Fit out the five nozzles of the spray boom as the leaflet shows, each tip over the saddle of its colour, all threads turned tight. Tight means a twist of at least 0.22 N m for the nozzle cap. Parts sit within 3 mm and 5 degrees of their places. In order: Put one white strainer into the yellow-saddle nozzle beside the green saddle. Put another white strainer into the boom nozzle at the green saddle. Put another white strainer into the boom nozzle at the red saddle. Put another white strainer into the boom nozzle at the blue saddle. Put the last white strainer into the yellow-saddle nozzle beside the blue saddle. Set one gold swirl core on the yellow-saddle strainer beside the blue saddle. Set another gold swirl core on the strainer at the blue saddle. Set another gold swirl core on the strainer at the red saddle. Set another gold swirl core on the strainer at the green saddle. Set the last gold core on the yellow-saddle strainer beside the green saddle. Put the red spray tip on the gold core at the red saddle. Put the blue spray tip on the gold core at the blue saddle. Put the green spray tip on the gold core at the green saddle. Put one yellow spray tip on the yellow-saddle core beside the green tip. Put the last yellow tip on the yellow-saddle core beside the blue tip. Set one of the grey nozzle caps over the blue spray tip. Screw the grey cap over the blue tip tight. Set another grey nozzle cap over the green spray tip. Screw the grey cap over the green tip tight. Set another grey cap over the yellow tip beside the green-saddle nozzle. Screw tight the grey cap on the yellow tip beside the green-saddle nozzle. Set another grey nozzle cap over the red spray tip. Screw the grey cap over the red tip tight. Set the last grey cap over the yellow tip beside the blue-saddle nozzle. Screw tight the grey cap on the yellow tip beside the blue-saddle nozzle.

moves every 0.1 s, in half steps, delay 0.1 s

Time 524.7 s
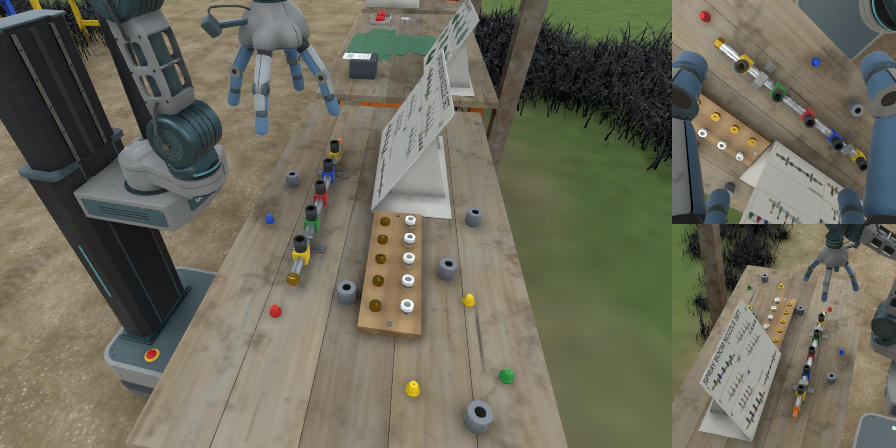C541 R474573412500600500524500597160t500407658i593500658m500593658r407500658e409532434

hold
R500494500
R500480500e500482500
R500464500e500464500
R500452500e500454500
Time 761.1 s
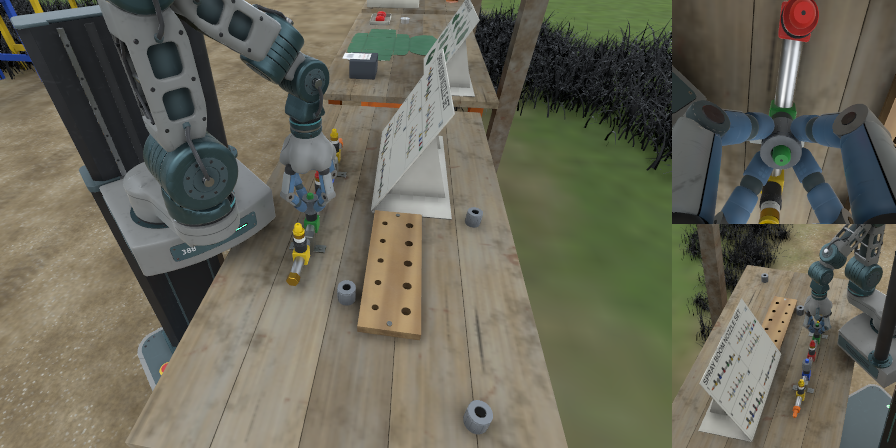C541 R483628413500600500553500415027t500475656i522500657m500521657r475500657e439518377

R496500496500614500500i481501490m502478488r518501491e493504498
R494498497500614500500m502478489r519501491e500498497
R496500498499614501500i481501490m502479488r519501491e493504501
R496498498500606500500m502478489r519501491e501498499
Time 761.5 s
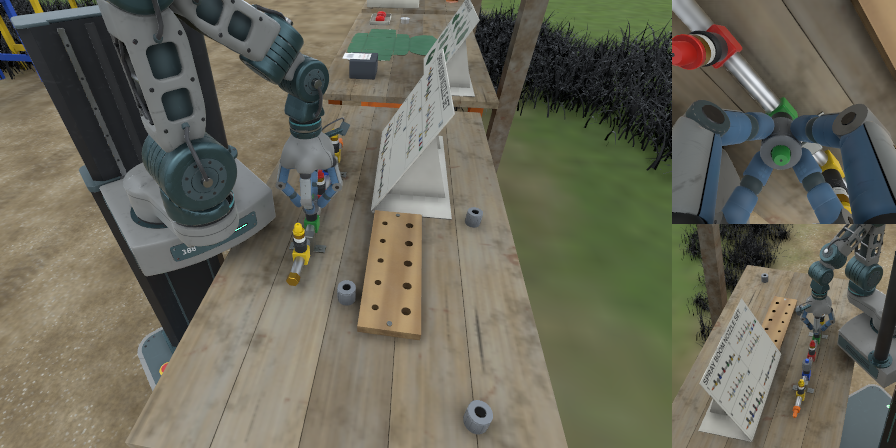C541 R483628413500600500474500403027t500475656i521500657m500521657r475500657e439518377

R497500500500568500500m502479489r519501491e493504501
R497498500m502478489r519501491e501498499
R499500501500504500500m502479489r519501491e493504501
Rm502478488e501498499
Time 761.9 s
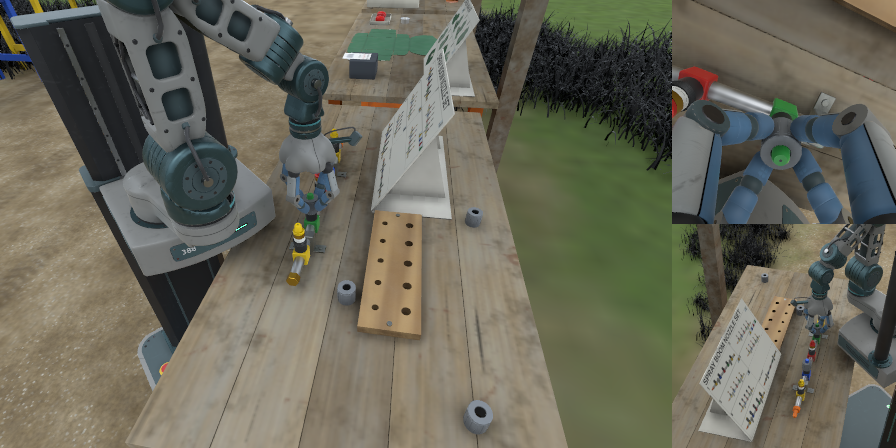C541 R483628412500600500447500415027t500475656i521500657m500521657r475500657e439518377

Rm502479489e494504503
Rm503478488e503498500
Rm503479489e496504501
Rm503478488e501498499
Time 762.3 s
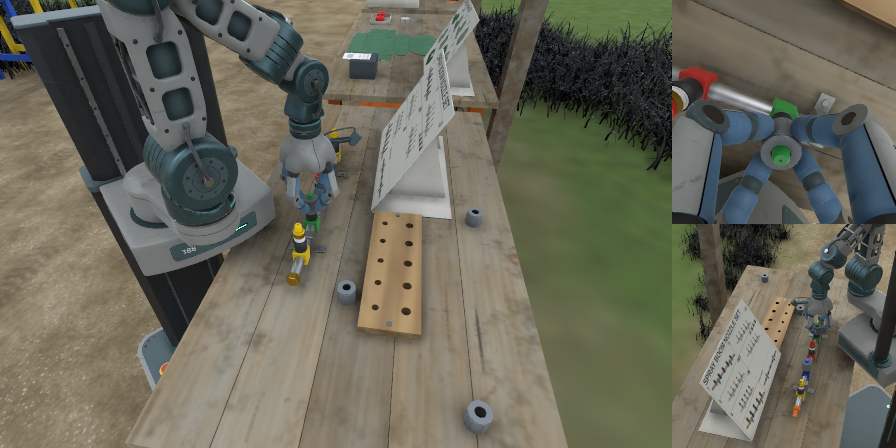C541 R483628412500600500447500415027t500475656i521500657m500521657r475500657e439518377

Rm503479489e496504501
Rm503478488e501498499
Rm503478489e496504501
Rm503478488e501498499
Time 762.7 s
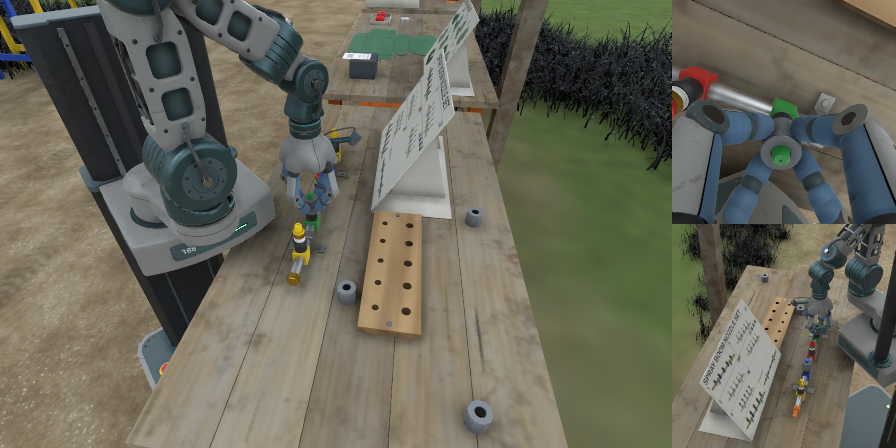C541 R483628413500600500447500415027t500475656i521500656m500521657r475500657e439518377

Rm503479489e493504501
Ri482500491m503478488e501498499
Rm503478488e494504503
Rm503478488e503498500
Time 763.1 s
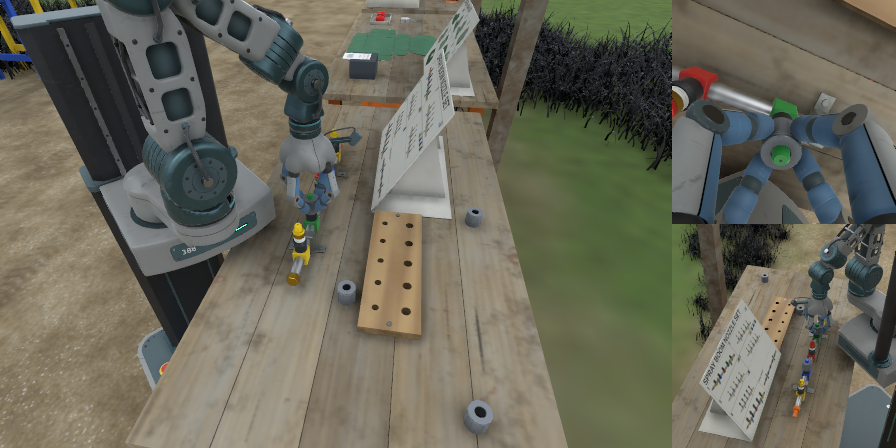C541 R483628412501600500447501415027t500475656i521500657m500521657r475500657e439518377

Rm503478488r519500490e496504501
Rm503478488e501498499
Rm503478488e496504501
Rt501511496m503478488e501498499
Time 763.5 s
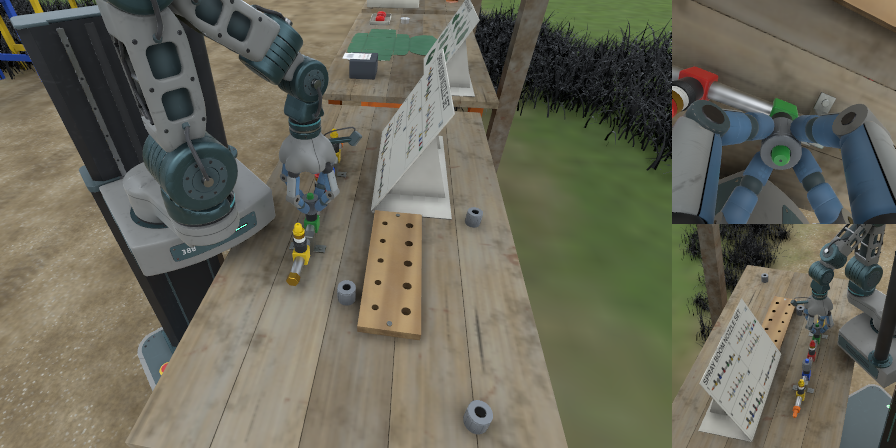C541 R483628412501600500447501415027t500475656i521500657m500521657r475500656e439518377

Rm503478488e496504501
Rm503478488r519500491e503498500
Rm504478488e496502501
Rm504478488e503498500
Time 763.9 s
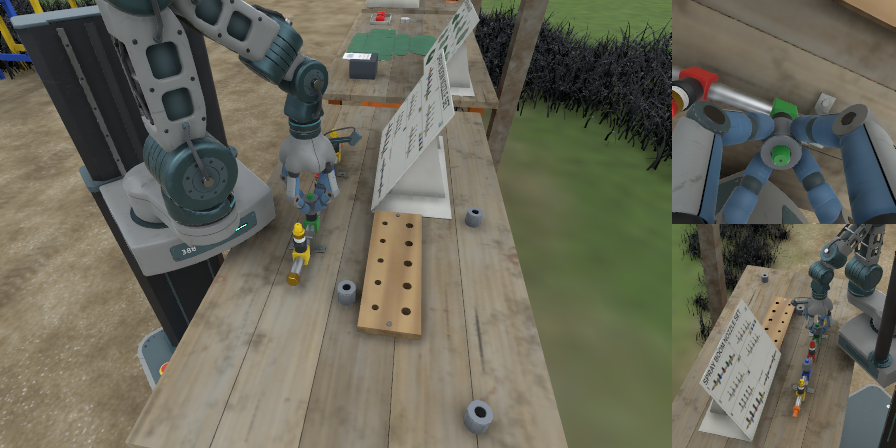C541 R483628412501600500447501415027t500475656i521500657m500521657r475500656e439518377

Rm504478488e496504501
Rm504478488
Rm504478488
Rt500505498i490500496m502488495r510500496
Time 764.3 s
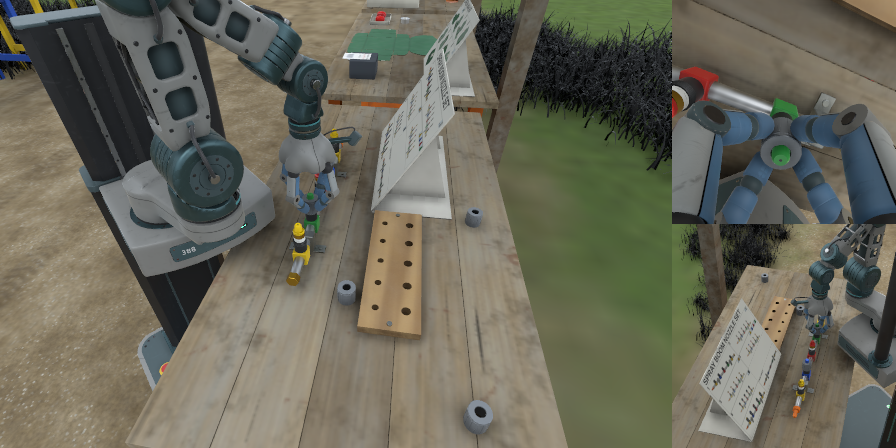C541 R483628413500600500447500415027t500475656i521500657m500521657r475500656e438518377

Rt500499500i501500500m500499500r501500500
Rt500498500i502500500m500502500r498500500
Rt500497500i503500500m500503500r497500500
Rm500502499
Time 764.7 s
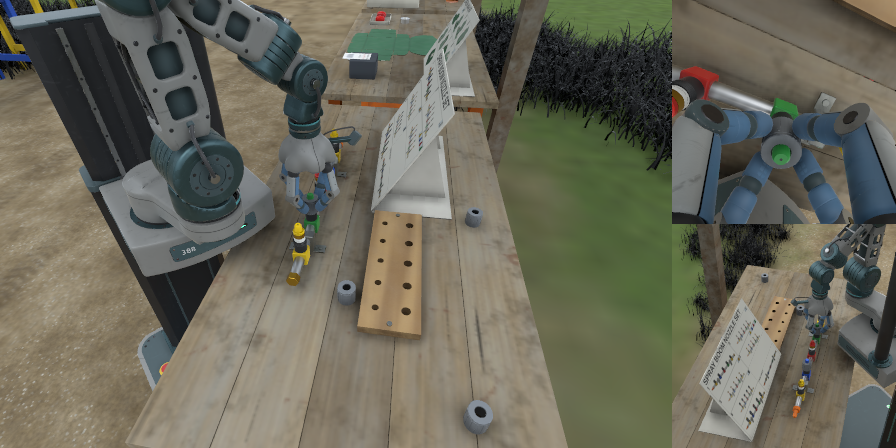C541 R483628413501600500447500415032t500472657i524500657m500524658r473500657e439518377

Rr499500500
R500498500500476500500t500501500r501500500
R500498500500434500500
R500500500500402500500t500501500i503500500m500504500r501500500
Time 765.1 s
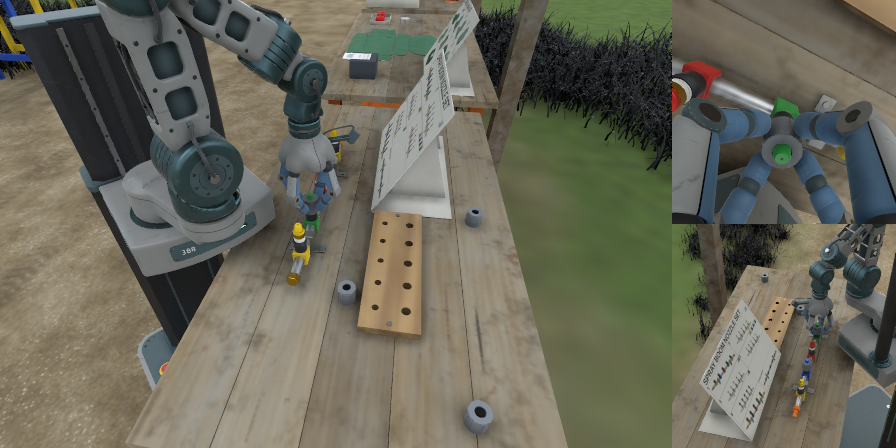C541 R483628413500600500465500406034t500472657i525500657m500525657r472500657e438518377

R499500499500390500500t500499500i504500500r499500500
R500500500500388500500i503500500
R500500500500386500500m500502500
R500500500499386501500t500499500
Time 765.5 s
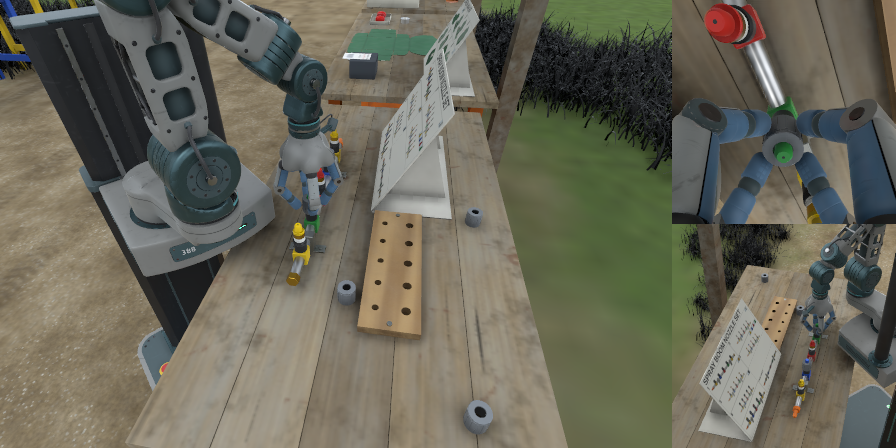C541 R483628413500600500543500410038t500471657i529500657m500529657r472500657e439518377

R500500500499388501500t500499500i501500500
R500500500500388500500t500499501r499500501
R500500500501388501500t500500501
R499500499500388500500
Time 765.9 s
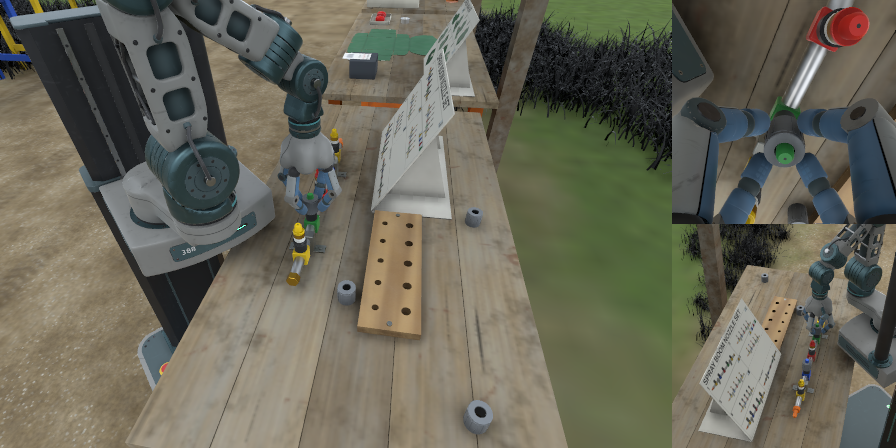C541 R483628413500600500595500468040t500470657i529500657m500529657r471500658e439518377

R500500500500388500500
R500500500500388500500
R500500500500388500500
R500500500500388500500
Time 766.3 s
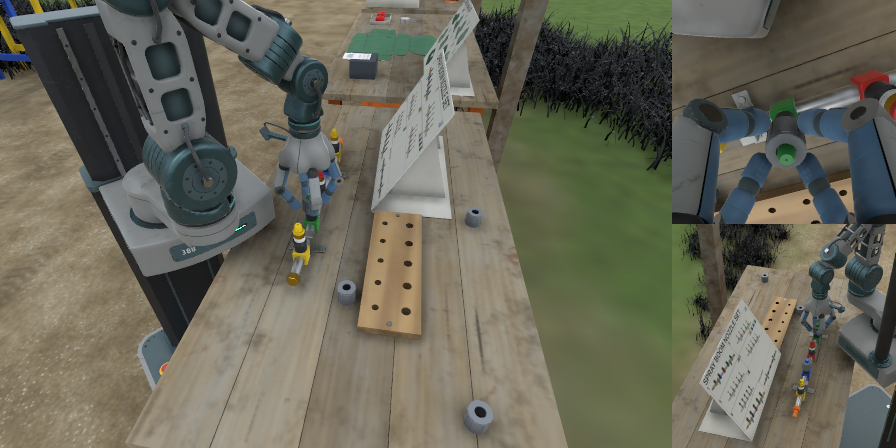C541 R483628413500600500589500546040t500471658i529500657m500529657r470500658e439518377

R500498500500386500500
R500500500500386500500
R500500500500388500500
R500500500500388500500
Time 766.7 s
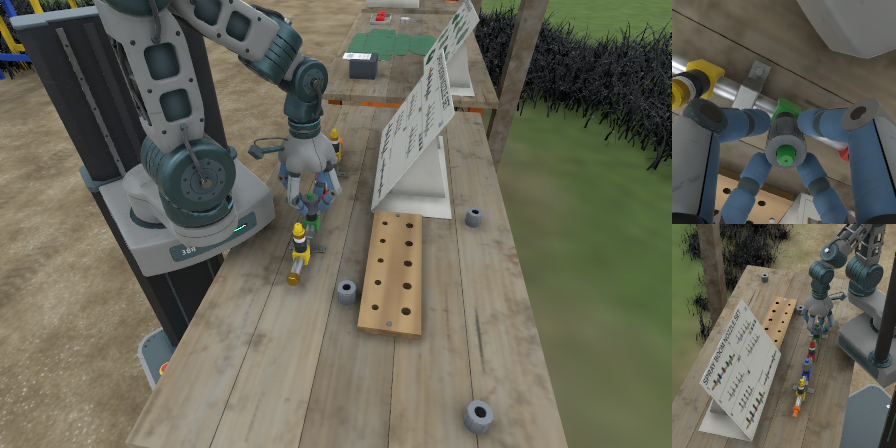C541 R483628413500600500528500596040t500471658i529500657m500529657r470500658e439518377

R500500500500388500500
R500500500500388500500
R500500500500388500500
R500500500499388499500
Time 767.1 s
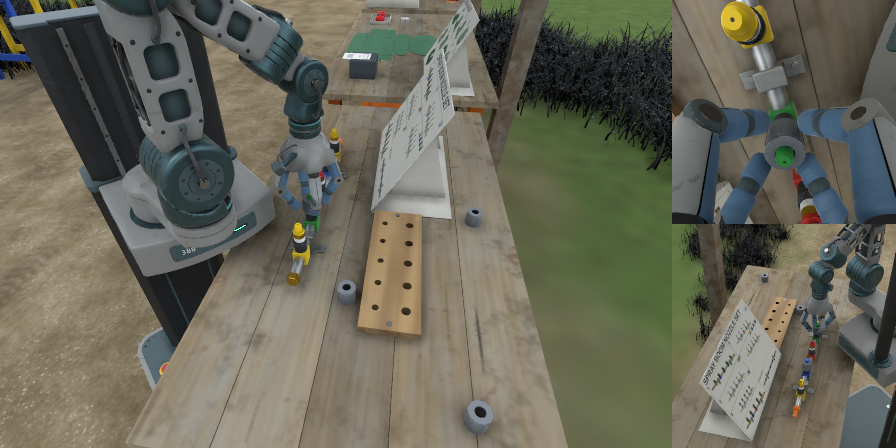C541 R483628413500600500450500587040t500471658i529500657m500529657r470500658e439518377

R500500500499388499500
R500498500500388500500
R500498500500388500500
R499500499500388500500
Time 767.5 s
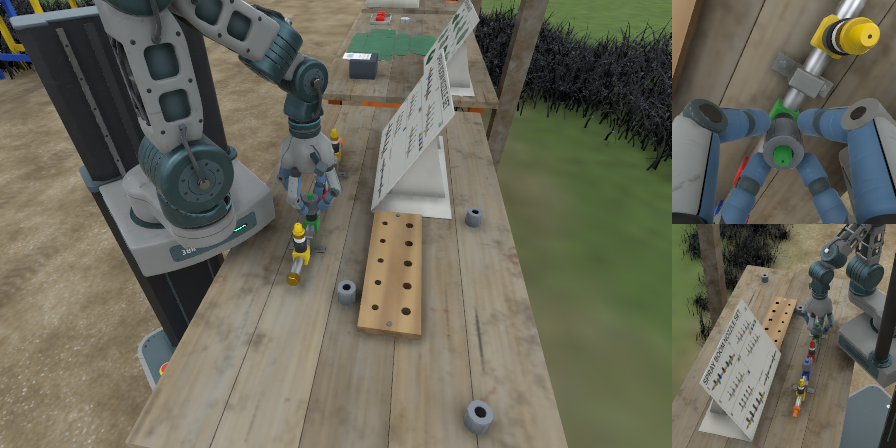C541 R483628413500600500406500534040t500471658i529500657m500529657r470500658e439518377

R499500499500386500500
R500500500500410500500
R500500500500454500500
R500500500
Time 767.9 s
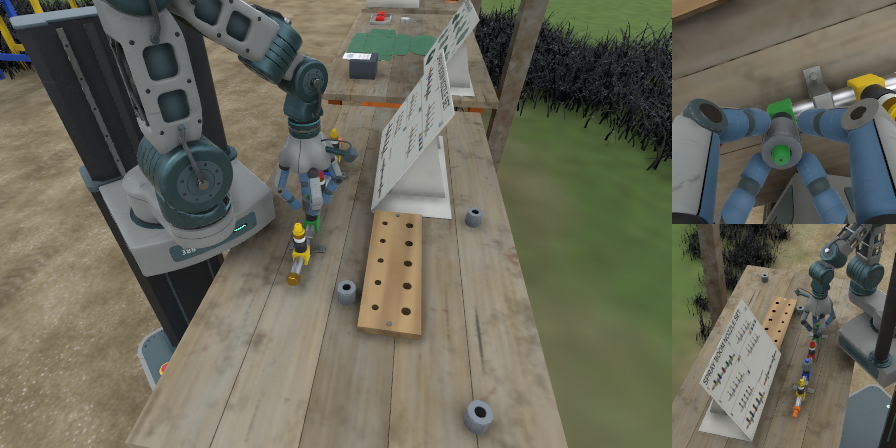C541 R483628413500600500406500465040t500471658i529500657m500529657r470500658e439518377

hold
hold
Rt500505500i496500500m500496500r506500500
hold
Rt500505500i496500501m500496501r506500500
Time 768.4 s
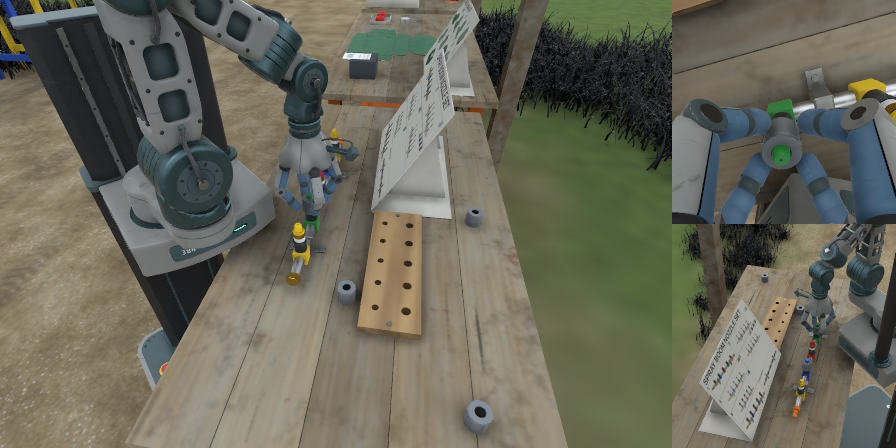C541 R483628413500600500406500465036t500473658i528500657m500528657r473500658e439518377

Rt500500499i496500500m500496500r501500499
Ri495500500m500495500r500500499
Ri495500500m500499500
Rt500501500i499500500m500498500r504500499
Rt500506498i492500496m500491496r512500496
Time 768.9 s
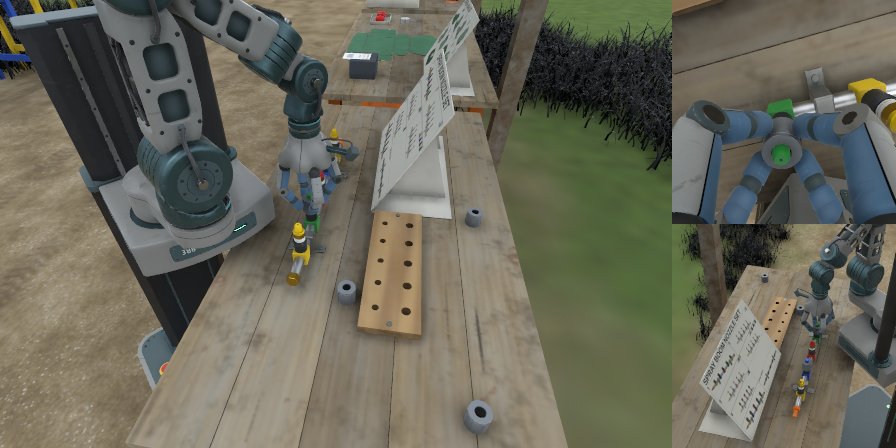C541 R483628413500600500406500465030t500475657i523500657m500523658r474500658e439518377

Rt500511496i486500492m500484492r518500492
hold
R500500500500522500500
R500498500500564500500i487500494
R500498500500594500500
R501500499500606500500t500510496i485500493m500484493r519500492
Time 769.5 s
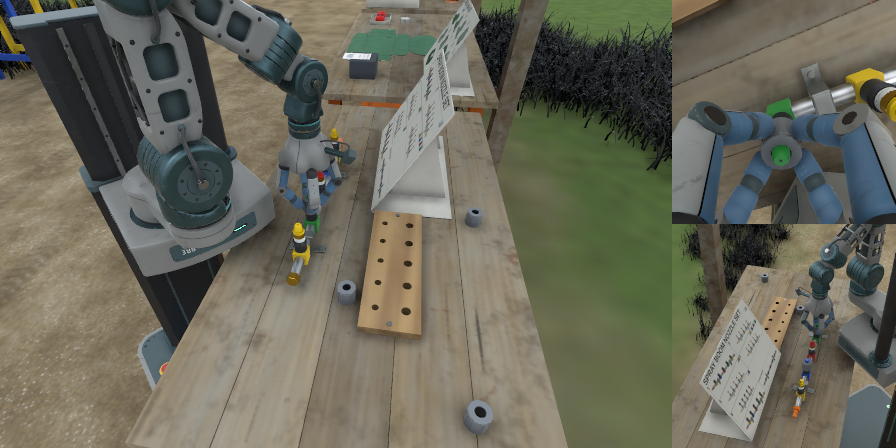C541 R483628413500600500400500493028t500475657i522500657m500522657r474500658e439518377

R503500500500608500500t500511495i483500491m500482491r521500490
R503500500499608499500t500513494i481500490m500480490r523500489
R501500499499608499500
R503498497500608500500t500512495
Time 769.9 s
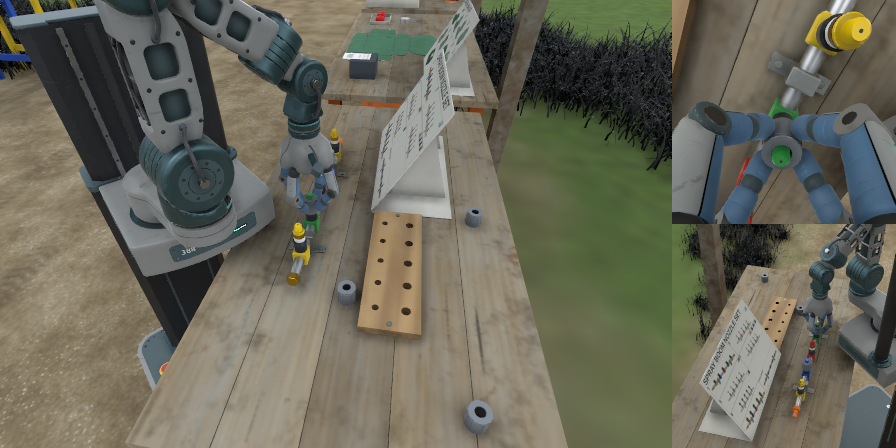C541 R482628413500600500423500563028t500476656i522500657m500523657r475500658e439518377

R503500497500608500500
R503500497500608500500
R503498497500608500500e496504501
R504498496500608500500
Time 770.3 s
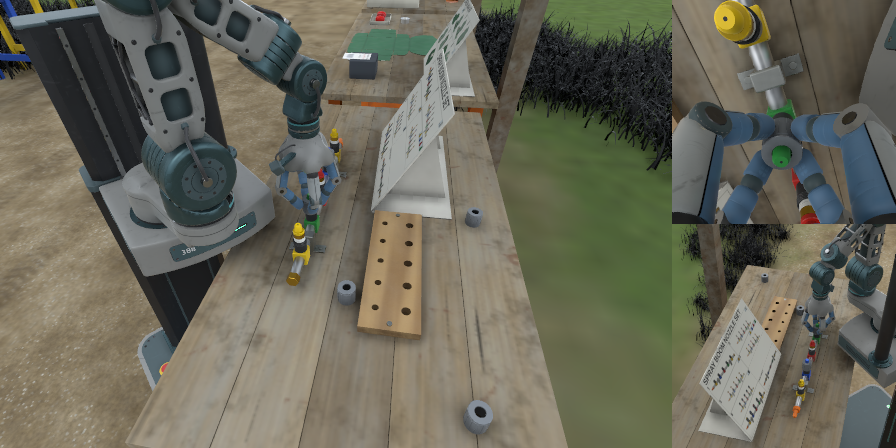C541 R482628413500600500479500598028t500476656i522500657m500523657r475500658e439518377

R503500494499608501500
R503500494499608501500
R503500494499610501500
R502500493499610499500
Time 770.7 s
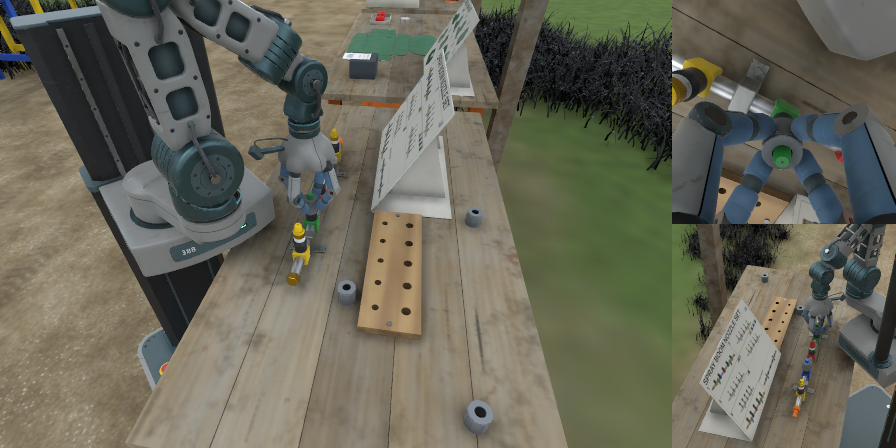C541 R483628414500600500560500580028t500476657i522500657m500523657r475500657e439518378

R502500493499608499500
R500500494500608500500
R499500493499608501500
R499500493499608501500e506496495
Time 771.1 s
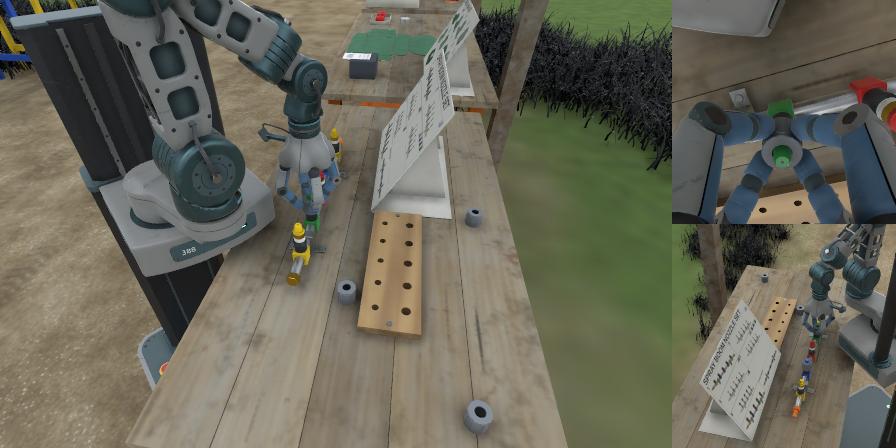C541 R483628414500600500599500515028t500476657i522500657m500523657r475500657e439518377

R499500493500608500500e497504497
R497500494500608500500
R497500494499608501500
R497498494500608500500
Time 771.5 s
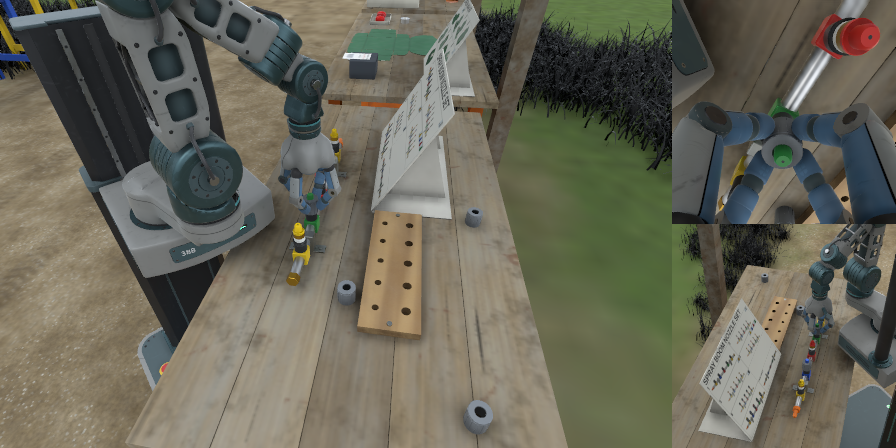C541 R483628413500600500582500442028t500475657i522500657m500522657r475500658e439519377

R496500496500608500500
R496500496499608501500e506494495
R496500496500584500500e497500497
R497500497501544499500e500498497
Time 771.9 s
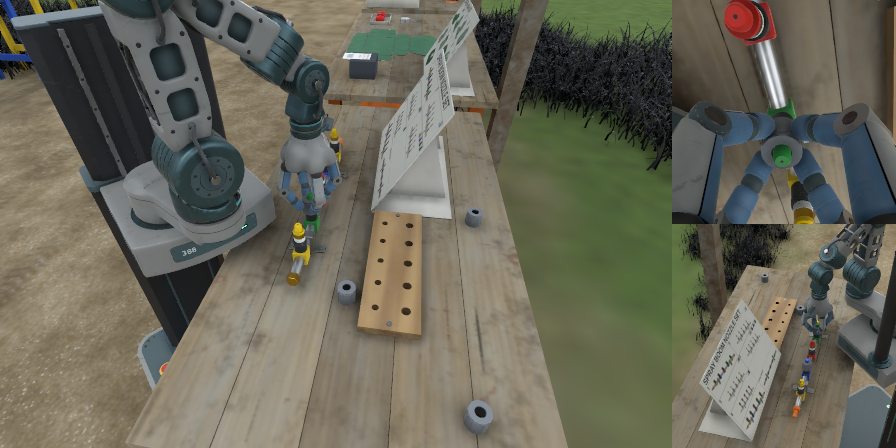C541 R483628413500600500520500402028t500475657i522500657m500522657r475500658e439518377

Rr520500490e494502500
R499500499500504500500e503498500
Re499502501
Re501498501
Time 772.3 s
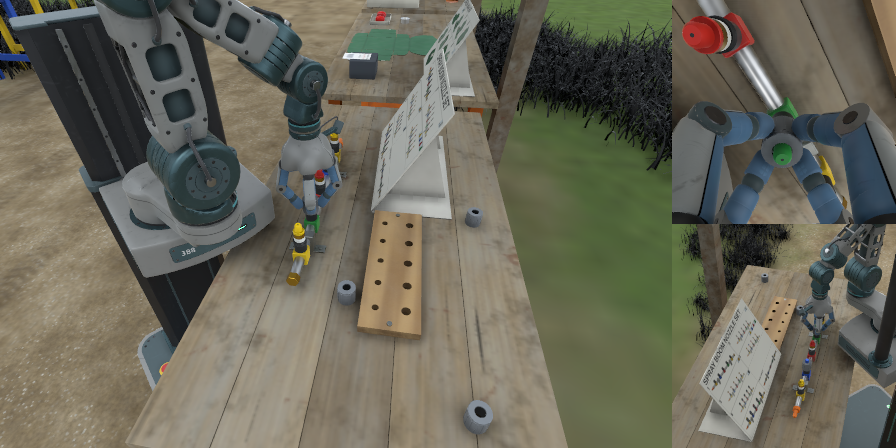C541 R483628413500600500509500400027t500475657i523500657m500522657r476500657e439518377

Re501500499
Re497502500
Re501500499
hold
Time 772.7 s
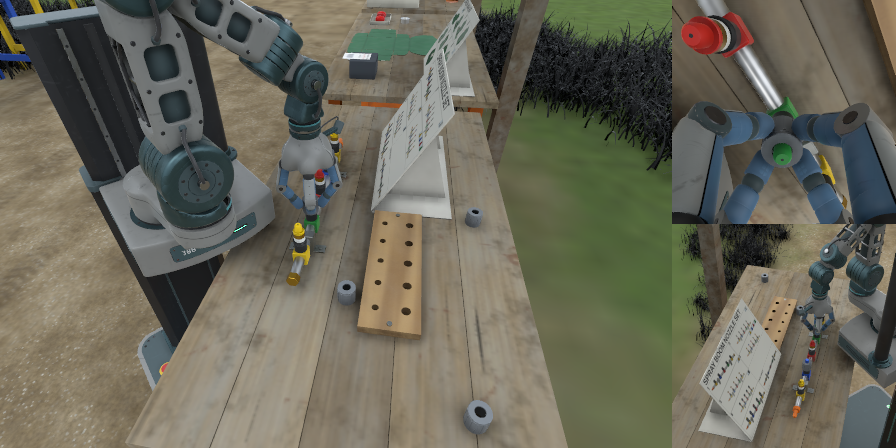C541 R483629413500600500510500400027t500475657i523500657m500522657r476500657e439518377

hold
hold
Rt500510496i485499493m500486493r515499493
Rt500503499i495500498m500495498r505500498
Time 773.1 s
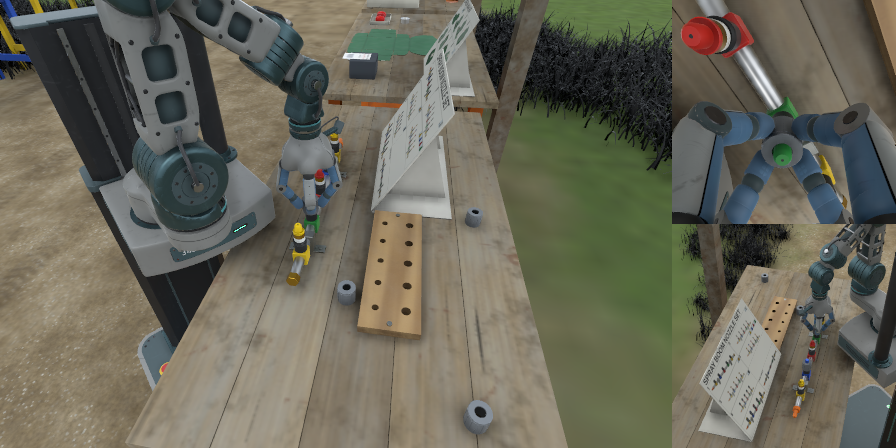C541 R483628413500600500509500400027t500475657i523500657m500522657r476500657e439518377

Rt500499500i501500500m500501500r499500500
Rt500497500i503500500m500503500r497500500
Rt500495500i505500500m500505500r495500500
R500500500t500494500i507500500m500508500r493500500
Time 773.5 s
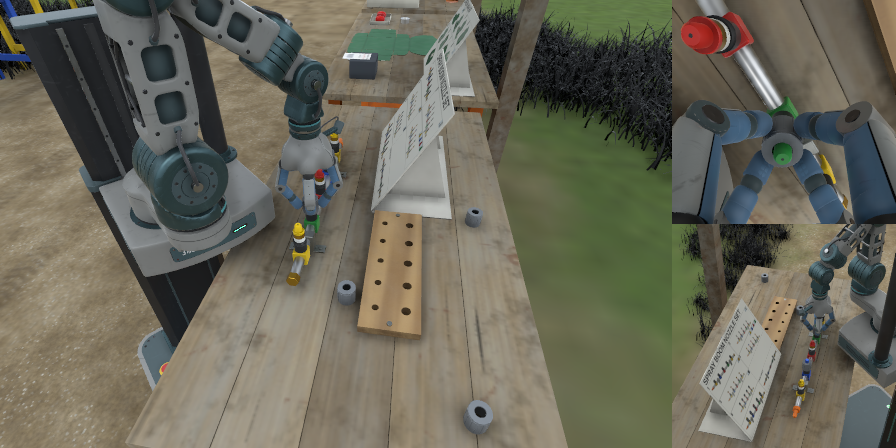C541 R483629413500600500509500400034t500472657i526500657m500525657r473500658e439518377

Rt500496500r495500500
Rt500499500i503500500
R500496500
R500482500
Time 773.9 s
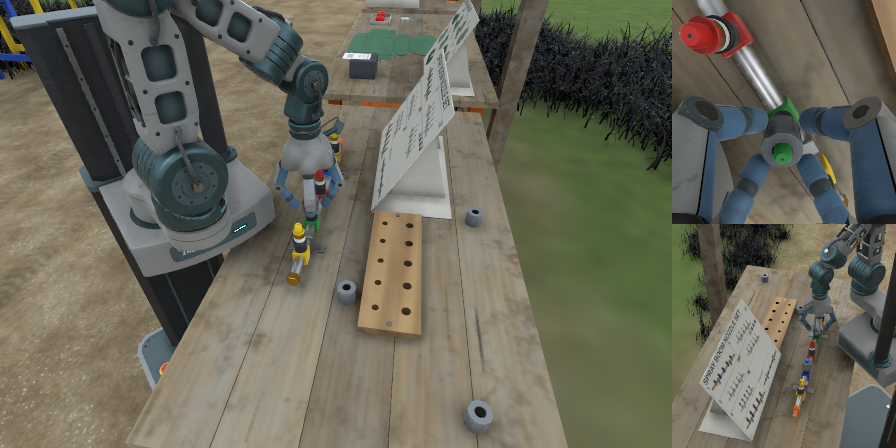C541 R483628413500600500509500400044t500468657i531500657m500531657r468500658e439518377

R500462500500498500500
R502442496500486500500
R505432487500470500500
R514444465500446500500
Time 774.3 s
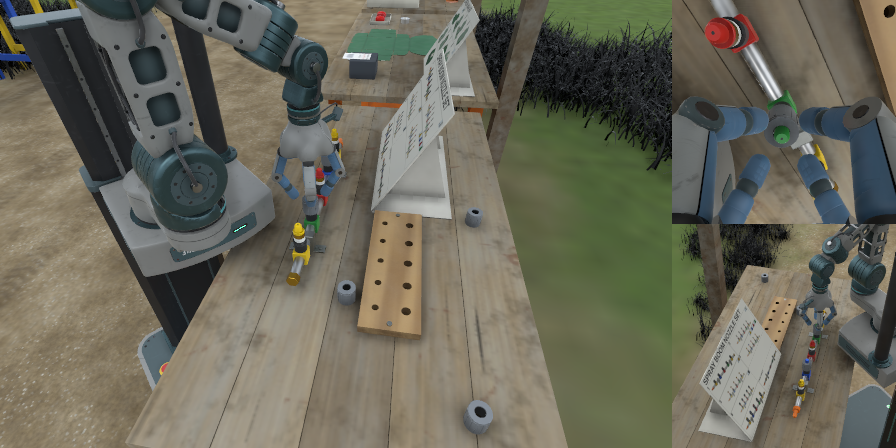C541 R483618412500600500519500402044t500468657i531500657m500531657r468500658e433518372

R521464444500426500500
R528482430499418501500
R528494424499416501500
R529500423500416500500
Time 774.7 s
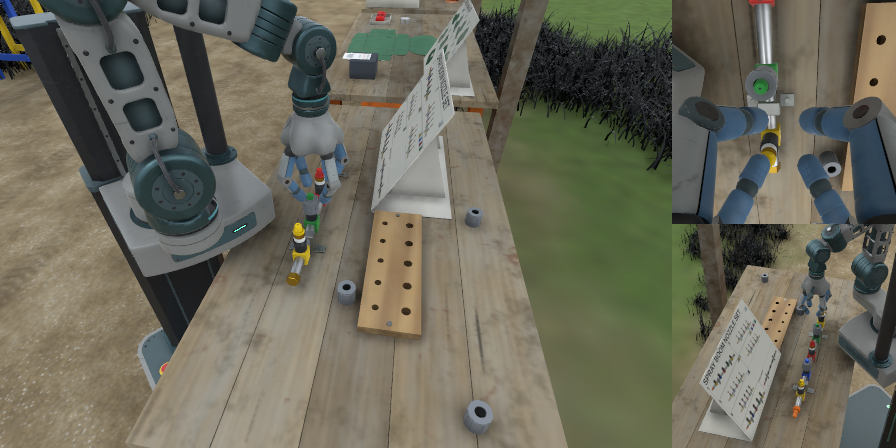C541 R488613398500600500567500426044t500468657i531500657m500531657r468500658e429518370

R529504423500414500500
R530508424499414499500
R530516427499416499500
R528526430499416499500
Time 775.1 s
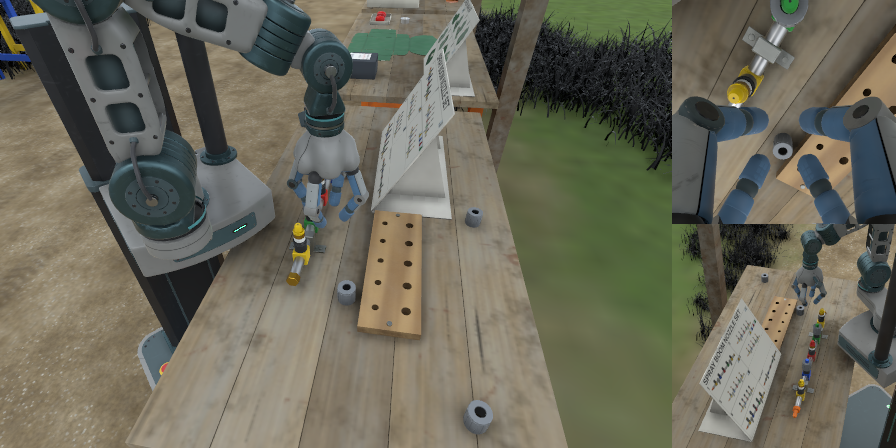C541 R495614383500600501597500478044t500468657i531500657m500531657r468500658e431518370

R526534431499414499500
R523544437499414499500
R521550444499418499500
R517546457500432500500
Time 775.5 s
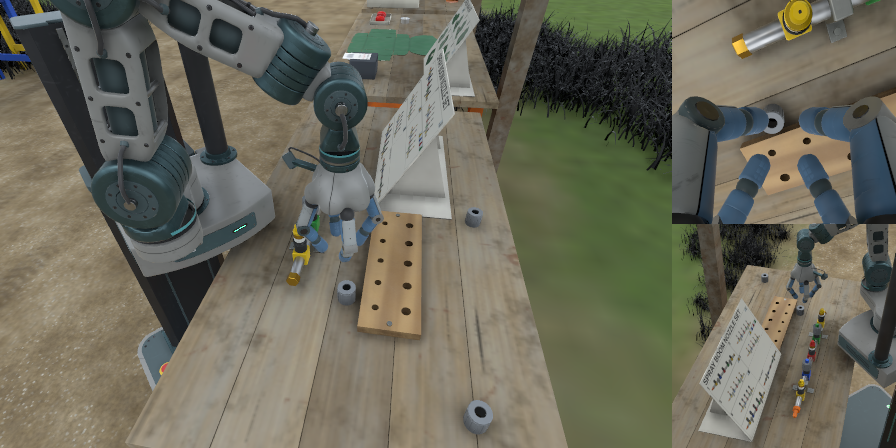C541 R500623370500600501593500537044t500468657i531500657m500531657r468500658e439519368

R512536472499448499500
R506522486499470499500
hold
hold
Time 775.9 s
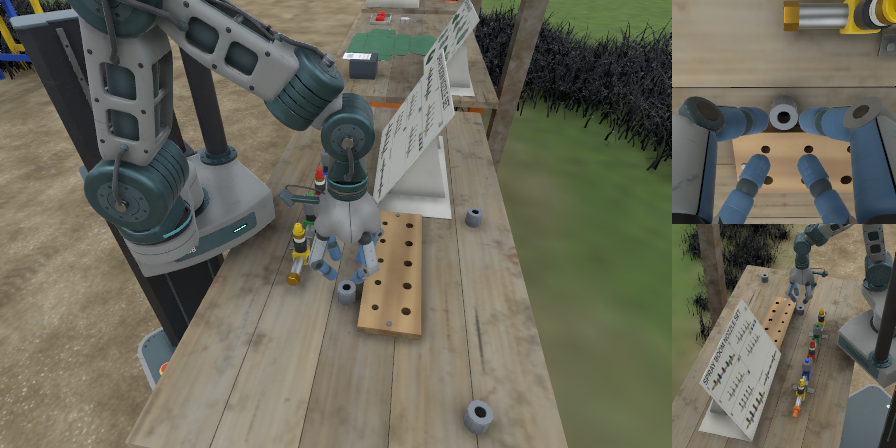C541 R502628366500600500581500558044t500468657i531500657m500531657r468500658e443521367

hold
R499518501
R500538500
R500556500
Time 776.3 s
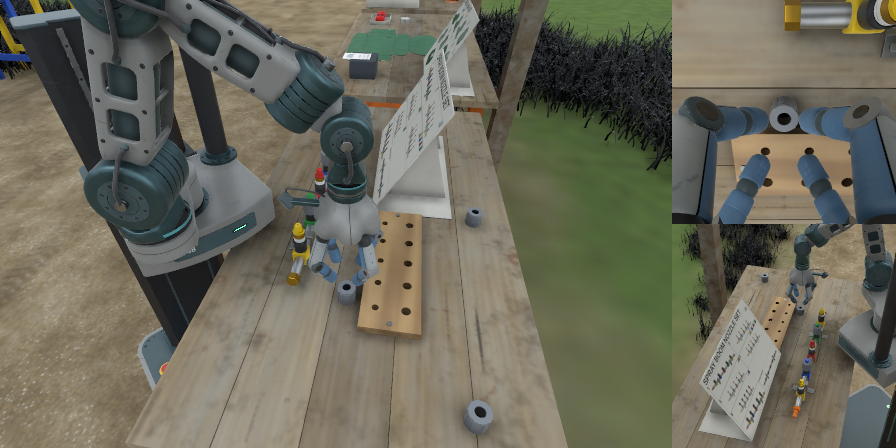C541 R501632366500600500581500558044t500468657i531500657m500531657r468500658e445521367

R500562500e537520495
R499552501
R500536500
R500518500
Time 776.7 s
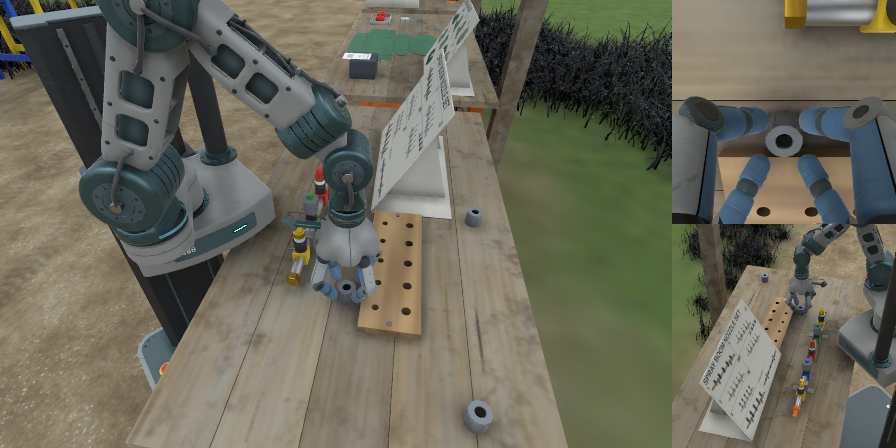C541 R501642366500600500581500558044t500468657i531500657m500531657r468500658e452525367

hold
hold
hold
hold
